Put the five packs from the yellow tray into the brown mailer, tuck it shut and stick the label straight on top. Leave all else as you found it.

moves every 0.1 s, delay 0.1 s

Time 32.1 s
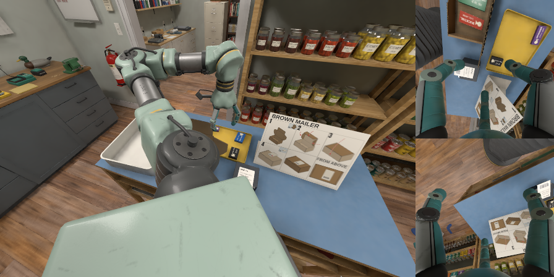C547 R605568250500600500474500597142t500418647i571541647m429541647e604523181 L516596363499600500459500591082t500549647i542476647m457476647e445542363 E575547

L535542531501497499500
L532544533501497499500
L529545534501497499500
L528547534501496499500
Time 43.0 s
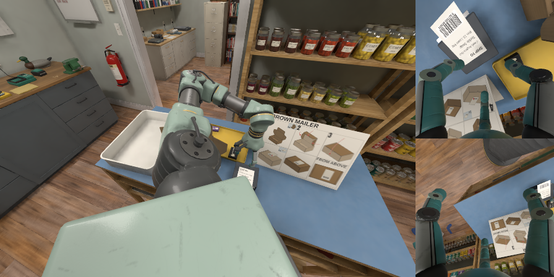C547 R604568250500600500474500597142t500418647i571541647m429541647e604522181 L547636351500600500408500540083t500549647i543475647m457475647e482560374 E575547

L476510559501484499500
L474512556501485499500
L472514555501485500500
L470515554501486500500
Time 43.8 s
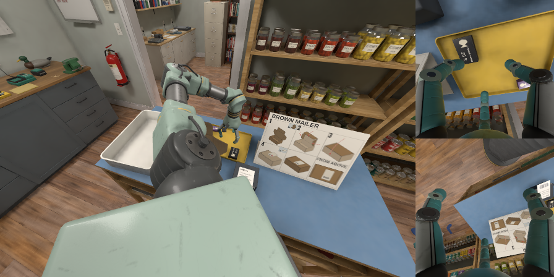C547 R604568250500600500474500597142t500418647i571541647m429541647e604523181 L530646392500600499400500504083t500549647i543475647m457475647e470554372 E575547

L468517552501486499500
L468518552501486500500
L468517551501486500500
L471516547501487500500
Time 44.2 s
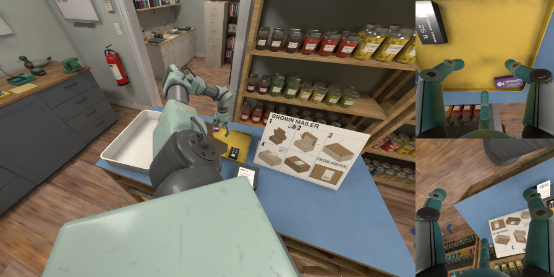C547 R605568250500600500474500597142t500418647i571541647m429541647e604523180 L518653411500600499401500486083t500549647i543475647m457475647e471557372 E575547

L473514544501488500500
L478511534501491500500e529523500
L486505520
L495499507501498500500
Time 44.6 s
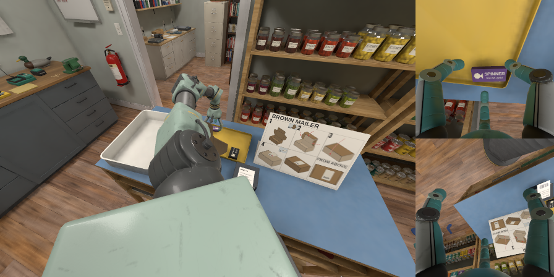C547 R605568250500600500474500597142t500418647i571541647m429541647e604523180 L509659427500600499404500471083t500549647i543475647m457475647e480565373 E575547

hold
L499498498
hold
hold
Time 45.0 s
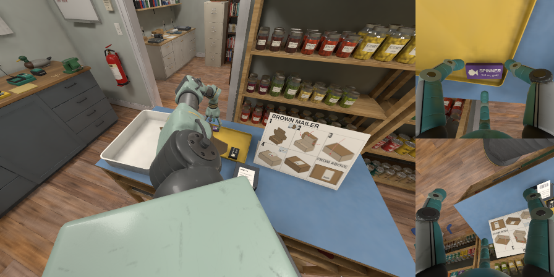C547 R604568250500600500474500597142t500418647i571541647m429541647e604523180 L507659430500600500405500469083t500549647i543475647m457475647e482566373 E575547

hold
L499510498t500495500i496502500m504503500
L499521498501500500500
L499524498502500500500t500495500i496502500m504503500
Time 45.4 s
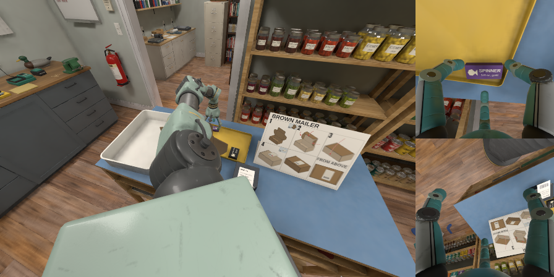C547 R605568250500600500474500597142t500418647i571541647m429541647e604523180 L507660430500600500405500469082t500548647i543475647m457475647e482567373 E575547

L499517498t500499500i499500500m501500500
L499507498502500499500t500495499i494504499m506503499
Lt500489498i487508498m512507498
L499500497500500500500t500484496i481511495m518510495
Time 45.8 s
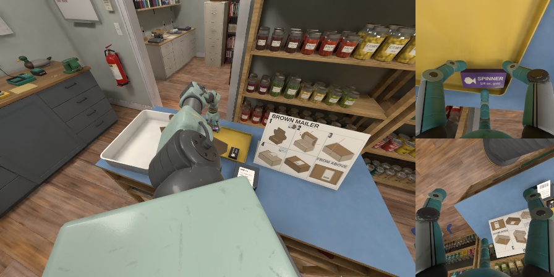C547 R604568250500600500474500597142t500418647i571541647m429541647e604523180 L507667430500600502405501469071t500544647i539477646m463479646e485572372 E575547

L498500495499500501500t500502501i502499501m498499501
L499502494t500508502i508495502m492495502
L499503493499500500500t500511502i512492503m490495502
L499503495t500504500i505496501m495497501
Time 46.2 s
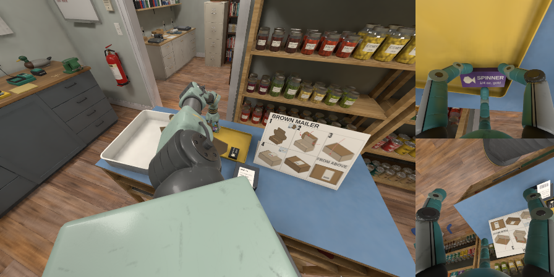C547 R605568250500600500474500597142t500418647i571541647m429541647e604523180 L507668429500600501405500469060t500539646i532482646m467481646e485572372 E575547

L498501497i501499500m499499500
Lt500499500
hold
hold
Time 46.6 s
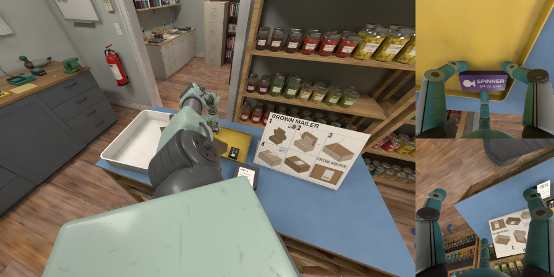C547 R605568250500600500474500597142t500418647i571541647m429541647e604523181 L507669429500600501405501469069t500543647i537478647m464479646e485573372 E575547

Lt500490500i493504500
Lt500494502i496502502m505503500
Lt500494502i496502502m504502502
Lt500493501i496502501
Lt500492500i496502501
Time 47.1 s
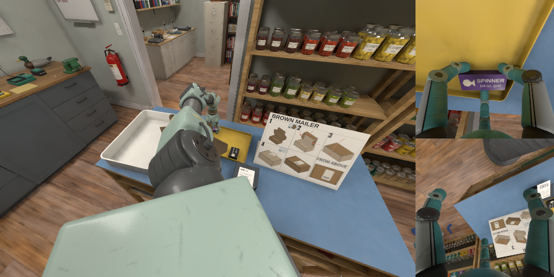C547 R605568250500600500474500597142t500418647i571541647m429541647e604523181 L507669429500600501405501469059t500536648i533481648m467480647e485573372 E575547

Lt500492500i496503501m501501500
Lt500492500i496503501m501501500
Lt500491499i496503501m502502500
Lt500490499i495503501
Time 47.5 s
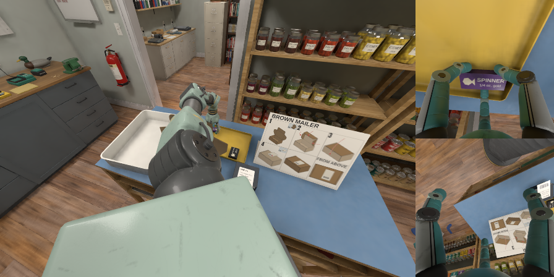C547 R604568250500600500474500597142t500418647i571541647m429541647e604523181 L507669429501600500405501469052t500528649i531482649m467480648e485573372 E575547

Lt500488497m504503500
hold
hold
Lt500499499
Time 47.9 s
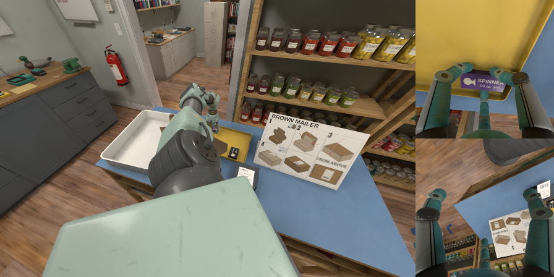C547 R604568250500600500474500597142t500418647i571541647m429541647e604523181 L507669429501600500405501469046t500518648i530483650m465478649e485573372 E575547

L498498499t500499498
L498480499
L500460497500501501500t500497497i498501500
L508449487500503500500t500495497
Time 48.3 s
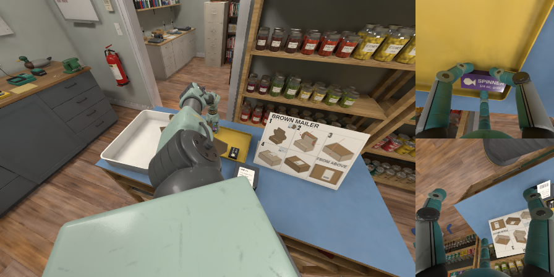C547 R604568250500600500474500597142t500418647i571541647m429541647e604522181 L507668428501600500405501469045t500519646i528485650m465479649e484571372 E575547

L518454472500506500500t500494498i499500501m505505499
L528467459500509500500
L534479452500511500500
L538487448499512500500t500500502
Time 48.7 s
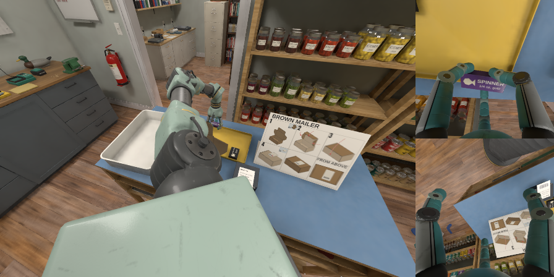C547 R605568250500600500474500597142t500418647i571541647m429541647e604523180 L513652421500600501403500475044t500517646i527485651m465478649e473558373 E575547

L539490447499513500500
L539490447499513500500t500499502
L538489447500513500500t500497500i499500500
L538489446500513500500t500495498i498501500
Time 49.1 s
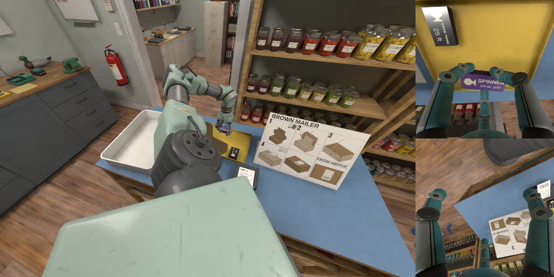C547 R605568250500600500474500597142t500418647i571541647m429541647e604523181 L526648403500600500400500491045t500519648i527485651m465479649e471556372 E575547

L536489445500513500500t500494496i497502500
L535489444499514500500
L533490443499515500500
L529490441500516500500
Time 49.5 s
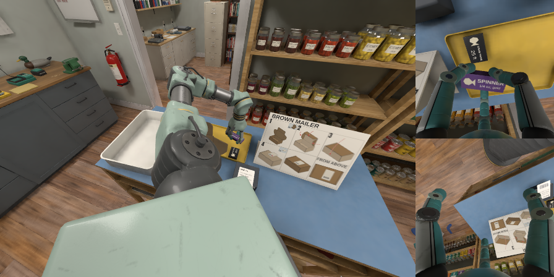C547 R604568250500600500474500597142t500418647i571541647m429541647e604523181 L540645384500600501400500507042t500517647i525487651m464478649e475557373 E575547

L524491439500517500500
L516491437500519500500
L507493436499521500500e520505501
L492495438499524500500
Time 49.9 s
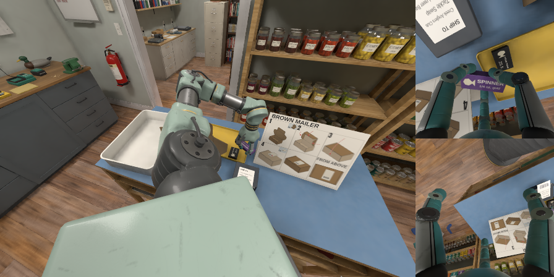C547 R604568250500600500474500597142t500418647i571541647m429541647e604522181 L549642363500600501404500528041t500517646i525487651m464478649e482561374 E575547

L477497442500525500500
L460499452500527500500
L449500464499527500500
L440501478496527502500
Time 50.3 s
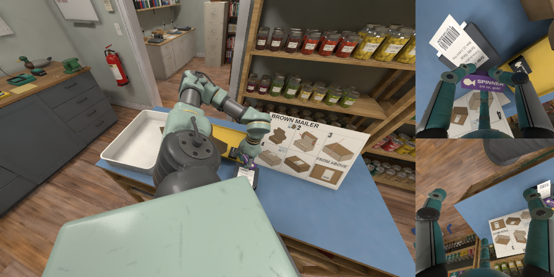C547 R604568250500600500474500597142t500418647i571541647m429541647e604522181 L543641343500600501417500555041t500517646i525487651m464478649e483561374 E575547

L436502490494526503500
L435502502493524502500
L435502509493522500500
L436501514495521498500
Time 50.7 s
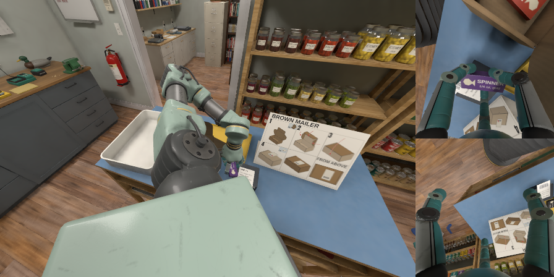C547 R604568250500600500474500597142t500418647i571541647m429541647e604522181 L521642338498600495439502579041t500517646i525487651m464478649e467554372 E575547

L436501516498520497500e447463475
L437502518502520497500
L438504518505519497500
L442512517506518498500
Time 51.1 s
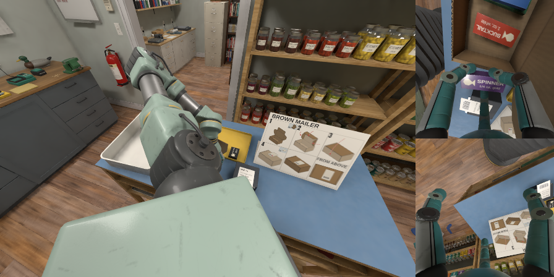C547 R605568250500600500474500597142t500418647i571541647m429541647e604523181 L499643343499600492461507592041t500517646i525487651m464478649e447540363 E575547

L451522515506515499500
L468537510504510500500
L485546506503505500500
L496544503
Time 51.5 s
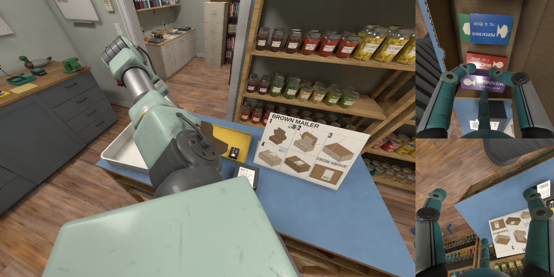C547 R605568250500600500474500597142t500418647i571541647m429541647e605523181 L481651350500600499480501598041t500517646i525487651m464478649e441535359 E575547

L500532501
L500517499
hold
hold
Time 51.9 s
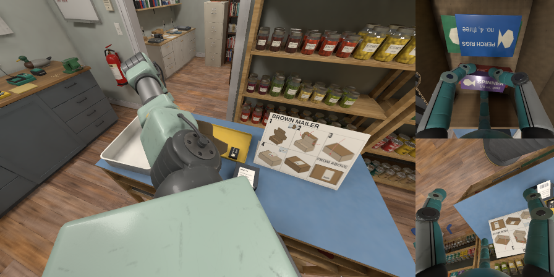C547 R605568250500600500474500597142t500418647i571541647m429541647e604523181 L480664350500600500481500598041t500517646i525487651m464478649e446545363 E575547

Lt500501500i499501500
Lt500501501
Lt500501501i498501500
hold
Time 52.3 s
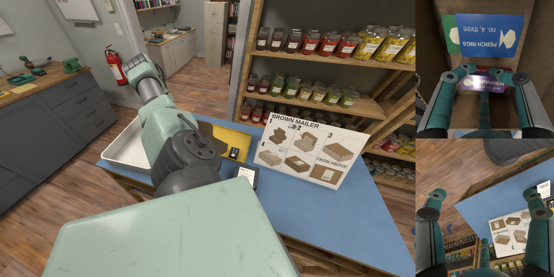C547 R605568250500600500474500597142t500418647i571541647m429541647e605523181 L480664350500600500481500598042t500518647i524488651m464479649e446545364 E575547

Li499500500m503502500
L499500499t500499499i500499500m499500500
Lt500501499i502499500m498499500
Lt500503499i503498499m497499499
L499486498t500505500i504497500m497498500
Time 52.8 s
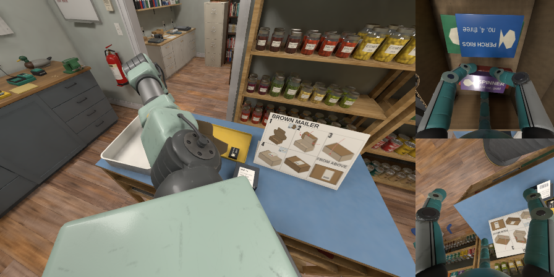C547 R605568250500600500474500597142t500418647i571541647m429541647e604523181 L480665350500600500481500598043t500519647i525488651m463478649e447545364 E575547

L499464497t500511500i507495498m495497499
L503447494499500500500t500517500i512492497m491495498
L513443489497499500500t500522500i514490496m488493498
L528456483494498500500i510493497m492496498
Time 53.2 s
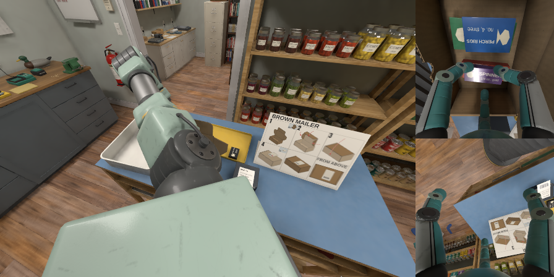C547 R605568250500600500474500597142t500418647i571541647m429541647e604523180 L480655350500600500481500598059t500530647i531484650m458476649e441538360 E575547

L543474478492497501500i505496498m498499499
L555490475491496502500i501499499m503502499
L560498474492496504500m506503500
L560499473494496505500m507504500
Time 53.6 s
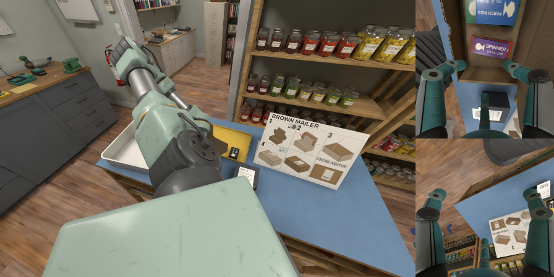C547 R605568250500600500474500597142t500418647i571541647m429541647e605523182 L494644344499600492478508597082t500546647i540477647m452472647e445536362 E575547

L559499472498496505500m507504500
L560498474502497503500
L560498477507500500500
L562496485509504496500
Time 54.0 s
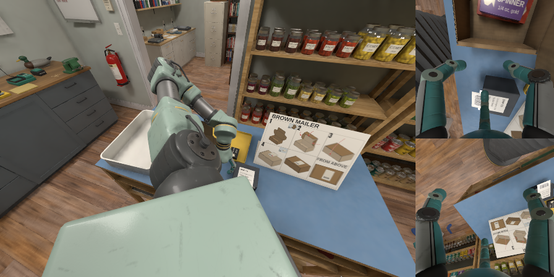C547 R605568250500600500474500597142t500418647i571541647m429541647e604523181 L515644334493599487472510596077t500546647i540477647m459477647e464552371 E575547

L562495495510510494500
L558493511507517493500
L550491527504525495500
L538491543502530497500
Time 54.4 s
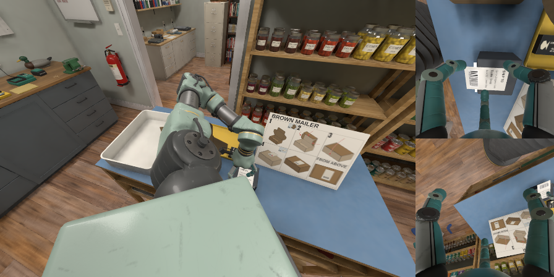C547 R604568250500600500474500597142t500418647i571541647m429541647e604523181 L537643332498600498483501599076t500546647i540477647m460477647e484564374 E575547

L526493553501533499500
L513500559501530500500
L503509560500526500500
L494519558500518500500
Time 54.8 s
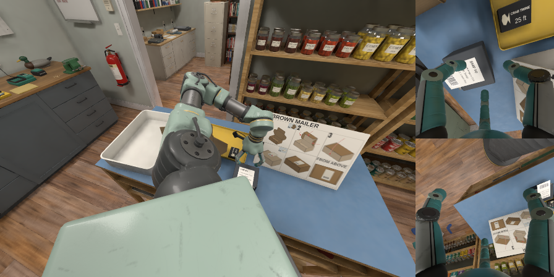C547 R604568250500600500474500597142t500418647i571541647m429541647e604522181 L548641349500600500520500598076t500546647i540477647m460477647e485562374 E575547

L487527554500512499500
L481533549
L476537545501501499500
L478532534501498500500
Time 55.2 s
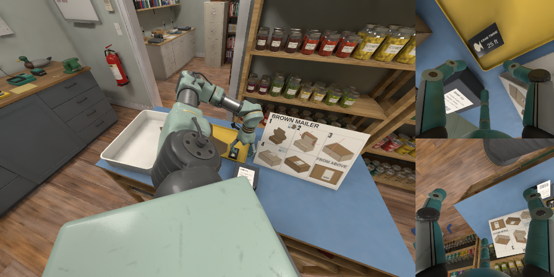C547 R604568250500600500474500597142t500418647i571541647m429541647e604523181 L545650370500600499537501593076t500546647i540477647m460477647e481561374 E575547

L486519519
hold
hold
hold
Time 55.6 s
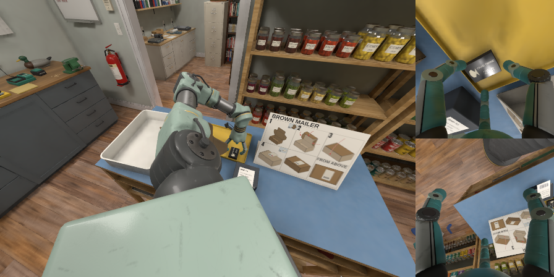C547 R604568250500600500474500597142t500418647i571541647m429541647e604523180 L540659379500600499536501593076t500546647i540477647m460477647e480563373 E575547

hold
hold
L499511500m499499500e508505500
L499523500500501500500e514509500
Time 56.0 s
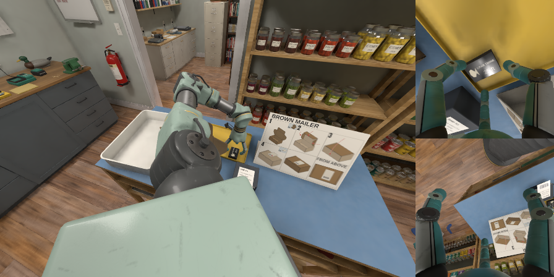C547 R604568250500600500474500597142t500418647i571541647m429541647e604523181 L540659379500600500536500593076t500546647i540477647m460477647e480563373 E575547

L499529499
L500523500
L499513499
hold
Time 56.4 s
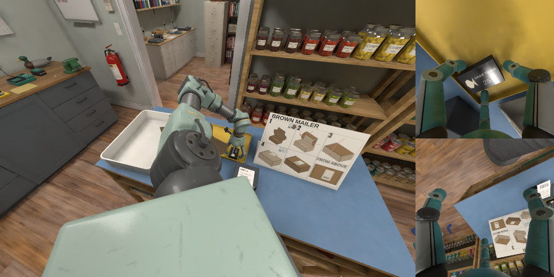C547 R604568250500600500474500597142t500418647i571541647m429541647e604523181 L540669379500600499537501593077t500546647i540477647m460476647e484566373 E575547

L499500498501500499500
hold
hold
hold
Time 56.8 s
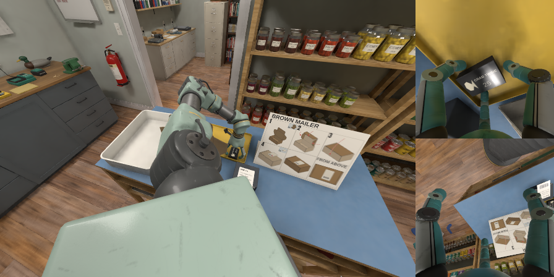C547 R604568250500600500474500597142t500418647i571541647m429541647e604523181 L540669379500600500537500593077t500546647i540477647m460476647e484567373 E575547

Lt500491500i493504500m507504500
Li495502502m504503502
Li495502502m504503502
Li495502501m505503501
Li495503501m506504500
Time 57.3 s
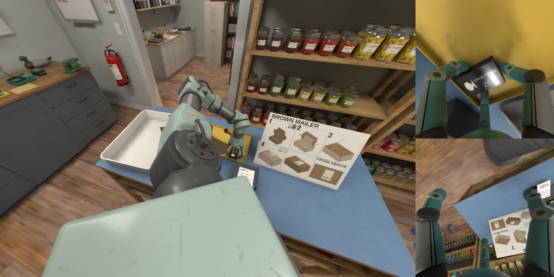C547 R604568250500600500474500597142t500418647i571541647m429541647e604523181 L540669379500600500537500593065t500538647i536479648m464479648e484566373 E575547

Li494503501m507504500
Li494503501m507504500
L500499499i494503500m507503500
Lt500500499m507503499
